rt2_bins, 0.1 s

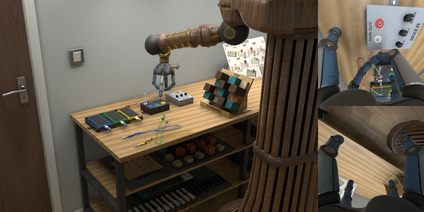R 411 -497 283, 0 0 -100, 0 100 0, 195, tips 0 -110 179, 109 0 179, 0 109 179, -109 0 179. L 767 291 71, -12 8 -99, -53 -85 -1, 3, tips 0 11 163, 115 0 177, 0 -12 163, -115 0 177. Base. Camera -1331 1165 938, 85 -34 -39, -38 -93 -1

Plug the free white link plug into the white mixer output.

0 128 128 128 128 128 128 0 128 128 128 128 128 128 128 128 128 128 128 128 123 135 125 128 127 130 255 128 128 128 128 128 128 128 128 128 128 128 128 128 128 128
